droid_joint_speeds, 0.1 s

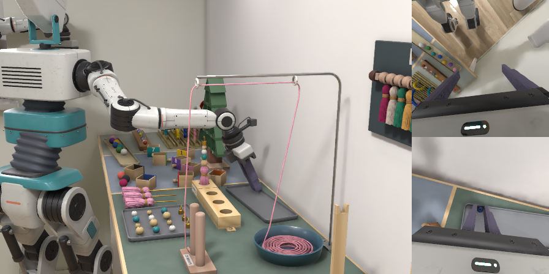R joints 110 141 -104 83 -102 61 -8, 68 -797 16, 30 -33 -89, -75 -66 0, 20. L joints 127 40 -101 100 -61 98 -121, 420 180 289, 0 0 -100, 0 100 0, 128. Torso joints 334. Base. Camera -1427 -1182 548, 91 34 -23, 35 -94 0

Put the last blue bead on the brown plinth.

[0.00, 0.00, 0.00, 0.00, 0.00, 0.00, 0.00, 0.91, 0.00, 0.00, 0.00, 0.00, 0.00, 0.00, 0.00, 0.00, 0.000, 0.000, 0.000, 0.00]
